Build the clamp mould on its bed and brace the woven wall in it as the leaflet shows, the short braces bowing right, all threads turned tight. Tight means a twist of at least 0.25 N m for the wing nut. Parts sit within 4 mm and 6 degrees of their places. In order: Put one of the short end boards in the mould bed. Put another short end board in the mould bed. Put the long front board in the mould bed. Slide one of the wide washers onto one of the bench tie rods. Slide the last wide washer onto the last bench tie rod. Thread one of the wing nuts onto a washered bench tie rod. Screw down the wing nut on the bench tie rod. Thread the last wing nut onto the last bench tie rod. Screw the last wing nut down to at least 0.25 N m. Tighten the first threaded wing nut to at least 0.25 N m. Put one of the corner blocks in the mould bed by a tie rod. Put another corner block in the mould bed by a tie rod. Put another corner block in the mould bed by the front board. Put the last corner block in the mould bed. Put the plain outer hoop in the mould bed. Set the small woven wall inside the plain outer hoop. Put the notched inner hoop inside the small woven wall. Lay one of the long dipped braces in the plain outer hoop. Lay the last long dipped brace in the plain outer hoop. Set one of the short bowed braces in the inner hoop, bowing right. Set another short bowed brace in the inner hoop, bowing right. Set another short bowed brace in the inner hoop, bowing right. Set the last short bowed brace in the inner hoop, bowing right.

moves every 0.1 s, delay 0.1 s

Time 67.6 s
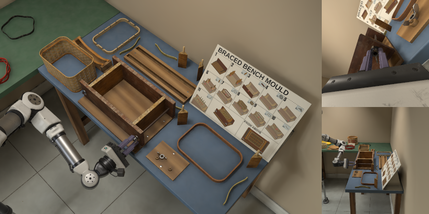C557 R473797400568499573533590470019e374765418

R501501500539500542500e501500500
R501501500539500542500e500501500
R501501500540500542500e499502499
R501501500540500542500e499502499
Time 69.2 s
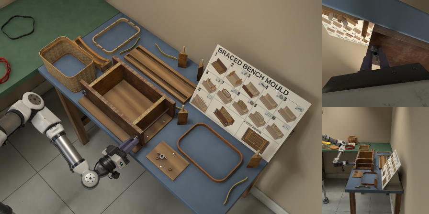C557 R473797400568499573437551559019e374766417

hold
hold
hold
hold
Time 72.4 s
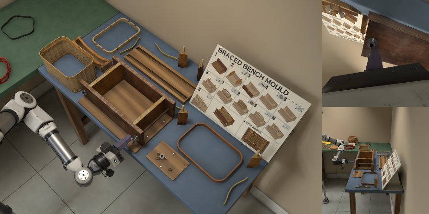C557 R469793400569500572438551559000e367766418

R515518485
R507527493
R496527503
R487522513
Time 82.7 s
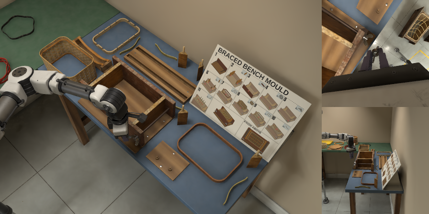C557 R463782396510600499512497401018e374738427

R447511542522474495500
R448513544525475494500
R449514545528476494500e455495496
R450515546530478493500e460494494
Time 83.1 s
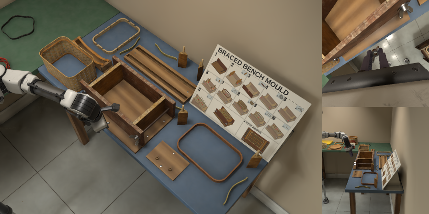C557 R440786413512594532547523415018e350738428

R452515546531481492500e462496493
R453516546531487490500e460499489
R456516546531493487500e458497486
R461516544530501483500e456489484
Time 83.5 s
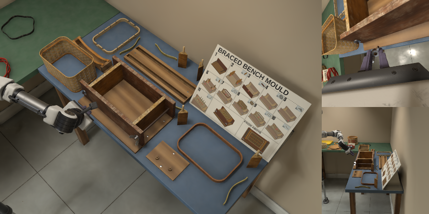C557 R420792432509570571571546446018e332736424

R466515541528508481500e456487482
R476512534523516479500e454491477
R487508526519523477500e457498474
R498504515514526477500e461510471
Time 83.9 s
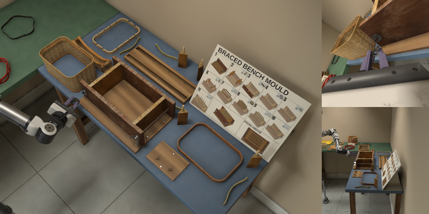C557 R406798449530532590580543458018e314732416

R508499504510525479500e462526466
R515496500506521484500e472534468
R517495502504513490500e487527481
R514496503502507495500e499515494
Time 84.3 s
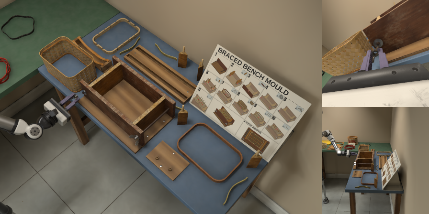C557 R407798452564504577573528438018e299741403

R507498502e502505500
R502499501
hold
hold
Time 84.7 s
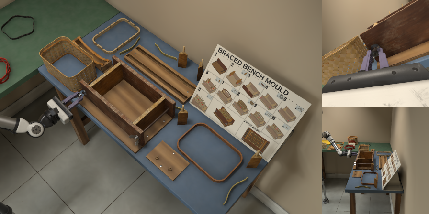C557 R411798453569500572570526434018e298744402

R501500501
R502499503
R503499503501499499500
R503500503
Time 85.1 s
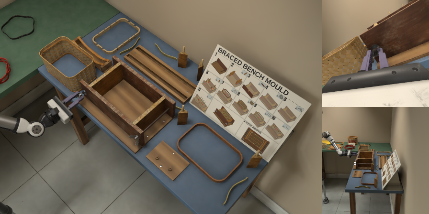C557 R411797453569500573570526434018e299744402

R503500503
R503500504
R504500504
R504500504
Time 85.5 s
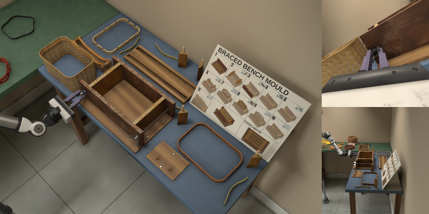C557 R413797455568499573571526434018e300746403

R503500503508500509500
R502500502524500525500e505493507
R501500502535500537500e503496504
R501500502539499542500e502499502
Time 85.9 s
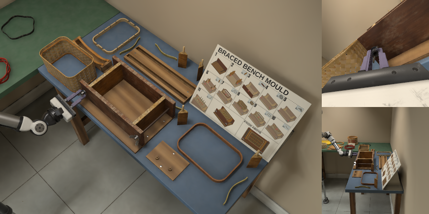C557 R413797456568499573565547440018e301744405

R501500502540499542500e500501500
R501500501540500542500e502498502
R501499501540500542500e502498502
R501499501540499542500e501500501
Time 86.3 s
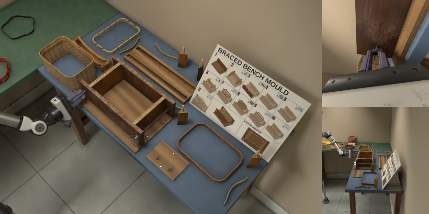C557 R414797456568499573519597482018e302744405

R501499501540499542500e502500502
R501499501540500542500e503498503
R500500501532500533500e500502499
R499500499517500517500e494506493
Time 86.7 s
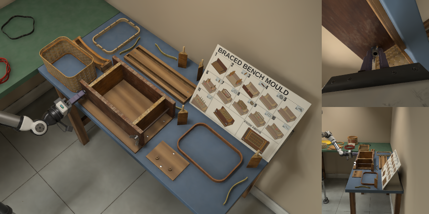C557 R414797456568500573461584537017e302743406

R498500498
hold
hold
R500500500
hold
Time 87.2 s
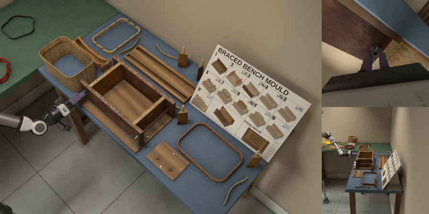C557 R414797456568499573449571548017e301745404

hold
hold
R500500500500500500510
hold
hold
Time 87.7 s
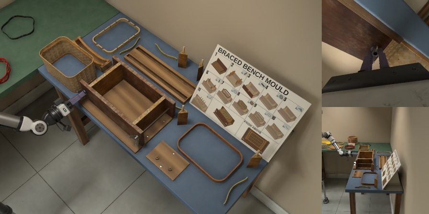C557 R414797456568499573449571548017e301745404

hold
hold
hold
R498500498
R495499495500502500500
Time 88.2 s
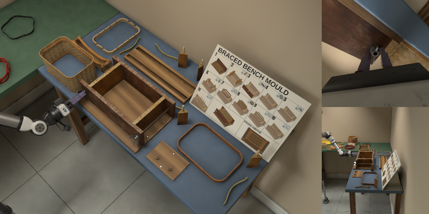C557 R414797456568499573449571548027e301745404

R492499491499502501472
R491499489
R494499489499501498500
R500497490496500495500
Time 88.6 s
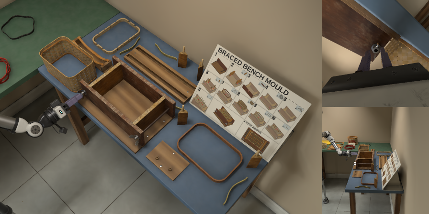C557 R410797452570501572450572548026e298743402

R507496491492500492500
R511496494490500490500
R511498499491500490500
R510503502491500491500
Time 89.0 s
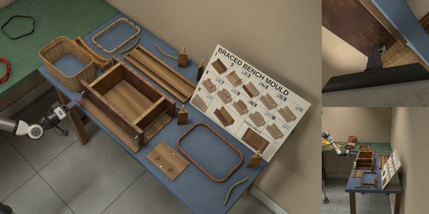C557 R413795449570500572459582540000e297745401

R507509503491500491500
R502514504490500490500
R495516506490500490500
R487515512491500491500
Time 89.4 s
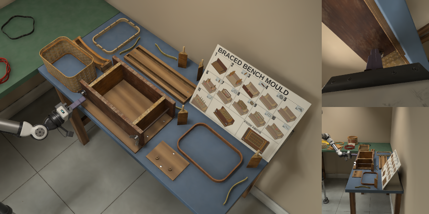C557 R415800450570500572471592528000e299751400

R482509517491500491500
R481496519491500491500
R484483517490499491500
R492473508490500490500e490483496
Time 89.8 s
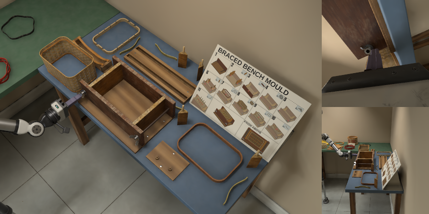C557 R409801457570500571484598516000e296752396

R503472497491500490500e494488498
R513478487492499490500e498499499
R519491481491500490500
R520506481491500490500
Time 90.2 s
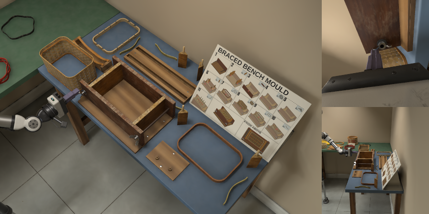C557 R411792455569500572498600502000e293747395

R516518485491501491500
R507527493491501491500
R497528503490501491500
R487523513490500491500
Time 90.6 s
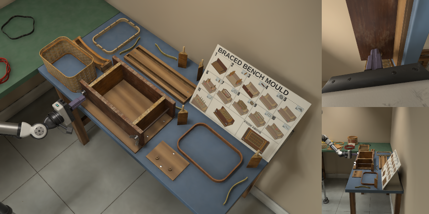C557 R416799450570499572513599489000e296757393

R481509519490500491500
R480494520490500491500
R485482516490500491500
R494474506491499490500
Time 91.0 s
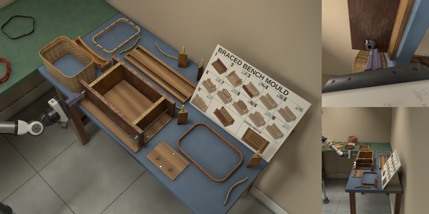C557 R410801456571500571525593475000e294758390

R503472497491499490500e495491498
R514480487491500490500e500499501
R519492481491500490500
R520507480491500490500
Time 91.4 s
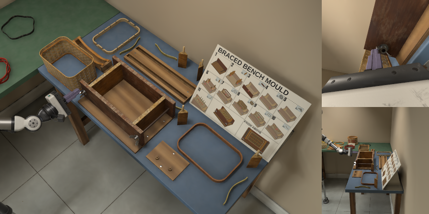C557 R411792455570500572538585463000e291754389

R515520486491500490500
R506528495491501491500e508523492
R495528505490501491500e504510497
R485520514490500491500e499495503
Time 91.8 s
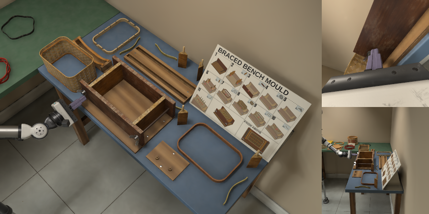C557 R416799451570499572550573453000e295764387

R480508519490500491500e495488503
R481491520491500491500e492480505
R487479514491500491500e491478504
R496472505491499490500e493478506
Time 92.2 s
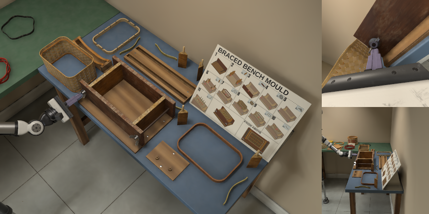C557 R409799458570500571559556442000e292758388

R506474494491500490500e497485506
R515482485491500490500e501504498
R520495481491500490500e505520493
R519509482491500490500e509528492
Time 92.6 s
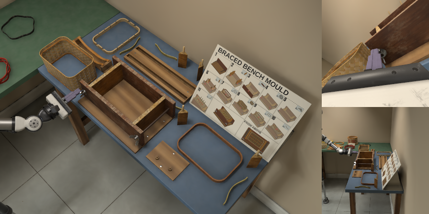C557 R412791455569500572566541437000e292755389

R514521487491501491500e510524495
R504528496490501491500e508518496
R494527506490500491500e504508498
R485520515490500491500e499497501
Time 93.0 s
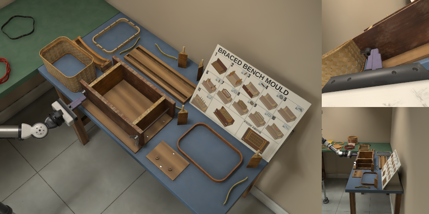C557 R416799451570499572570522432000e295764387

R481507520490500491500e495486505
R483494518490500491500e493481506
R487486513491500491500e493480506
R494485506491500490500e495488502
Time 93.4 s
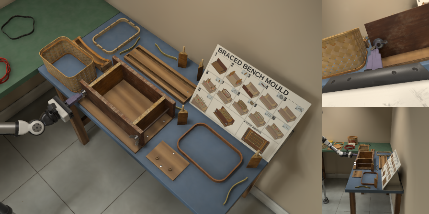C557 R410801458570500571571503430000e294761388

R497488500491499490500e496493500
R497493496491499490500e497492501
R497499491491500491528e498492502
R501501488491500491500e499496501
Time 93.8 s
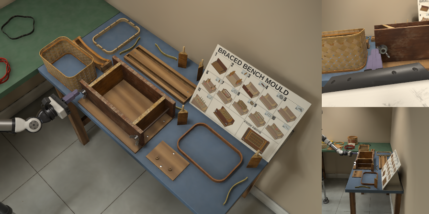C557 R408797457569499572571483432000e292756389

R504501487490500491500e500499501
R507500490491500490500e502503501
R509500495492500492500e503508499
R511500502e505511499
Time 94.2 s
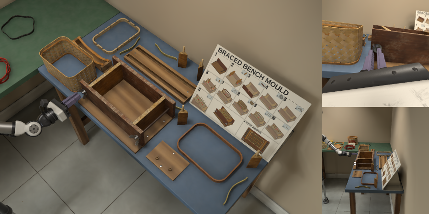C557 R410797453569499572567465435017e292755389

R509500506499500498500e504511499
Re503506500
hold
hold
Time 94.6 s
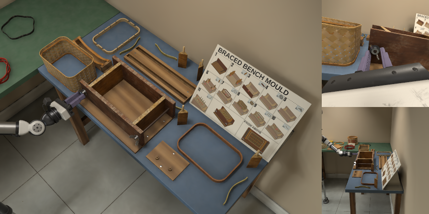C557 R413797454569499572566461436028e294759389

hold
R500500501
R500500501501500501500
R500500500511500512500
R500500500524500525500
R500500500531500532500
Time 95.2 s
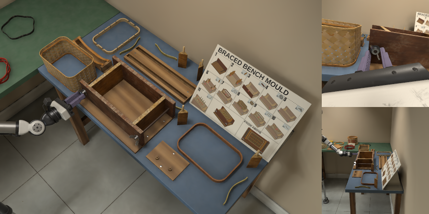C557 R413797454569499572569470434028e294758390

R500500500532500533500
R500499500527500527500e507481518
R500500500520500520500
R500500500515500515500
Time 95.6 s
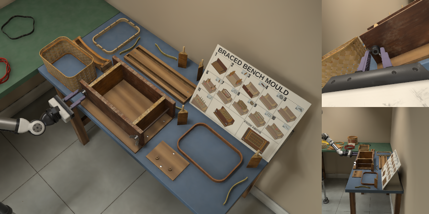C557 R412797454570499572568531434028e296750398

R500500500513500514500
R500500500513500513500
R500500500513500513500
R501500500513500514500
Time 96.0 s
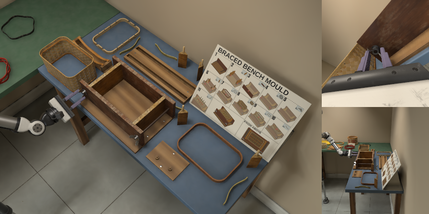C557 R412797454570499572559557443028e298746401

R501500500513500514500
R500500500514500513500e503498503
R500500500514500513500e498503497
R500500500513500514500
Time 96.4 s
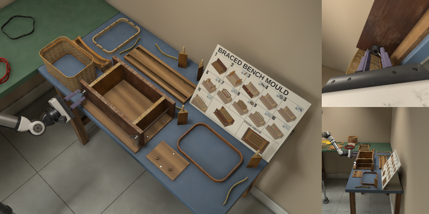C557 R412797454570499572546578456028e300744403

R500500500513500514500
R500500500513500513500
R500500500513500513500e500501500
R500500500513500514500e497506495
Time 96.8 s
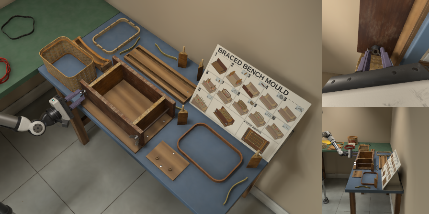C557 R413797454570500572528592473028e300743404

R500500500514500514500
R500500500514500513500
R500500500513500513500
R500500500513500514500e501499501
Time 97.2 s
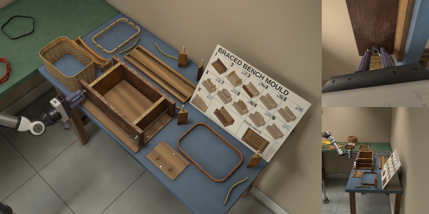C557 R413797454570499572509599492029e300743404

R500500500513500514500e496505495
R500500500511500511500
R500500500508500507500
R500500501506500506500
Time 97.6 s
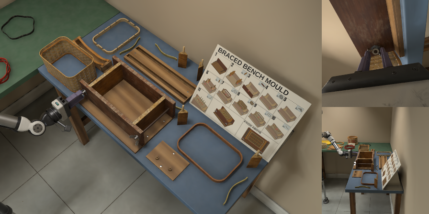C557 R413797454570500572491599509029e300744403

R500500500500500500500
hold
hold
hold
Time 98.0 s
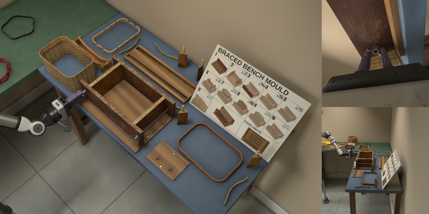C557 R413797454570499572490599511028e300744403

hold
R500500500495500495504
R499500499490500490500
R495500494490500489500
R491500488491500491500
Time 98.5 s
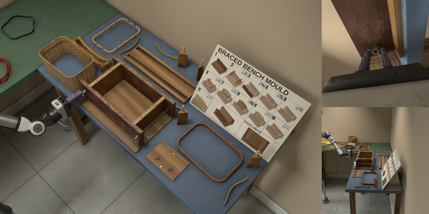C557 R412797454570500572497600504028e299745402

R492500479491499491495
R498500471489499489500
R513500464483499482500
R528501459476500476500
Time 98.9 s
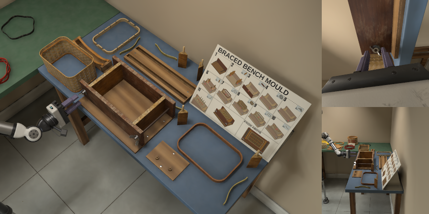C557 R410797446569500573512599490032e294748396

R539501456472500471500
R543500455470500468500
R544500454469500467500
R545500455469500467500
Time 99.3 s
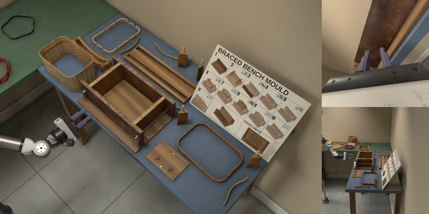C557 R424797428568500573548575455027e299768390

R546501456469500468500
R548501457469501468500
R548500458470501468500e548541483
R547500461471500468500e553530498
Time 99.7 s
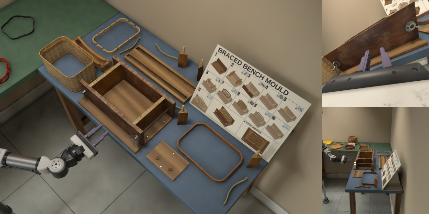C557 R444797410568500573572519433027e315791379

R544500466473500472500e552521504
R538500474478501477500e544516500
R530500487485501484500e533510499
R523500499491500491500e523508496
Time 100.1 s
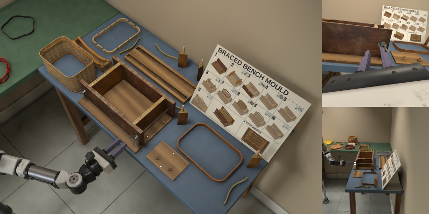C557 R463797396568499573568463437027e336801378

R518500509496500496500
R515500512
R509500509
R503500503
